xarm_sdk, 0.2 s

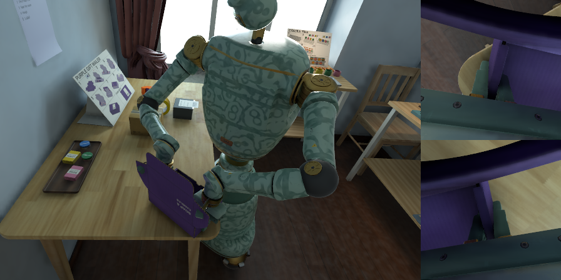R 432 -112 768, 22 -1 -97, -3 -100 0, 9. L 436 114 768, 21 -1 -98, -4 -100 0, 9. Base. Camera 841 351 1516, -67 -42 -61, -59 80 11
right.set_servo_cartesian([432.2, -111.6, 767.7, -180.0, -12.9, -1.7])
right.set_gripper_position(70)
left.set_servo_cartesian([436.2, 113.7, 767.6, 179.8, -12.0, -2.1])
left.set_gripper_position(71)
base.move(0.0, 0.0, 0.0)

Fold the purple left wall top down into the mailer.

right.set_servo_cartesian([432.4, -112.2, 767.5, -180.1, -12.9, -1.8])
right.set_gripper_position(0)
left.set_servo_cartesian([436.0, 114.3, 767.9, 179.6, -11.9, -2.4])
left.set_gripper_position(0)
base.move(0.3, -0.7, 0.1)
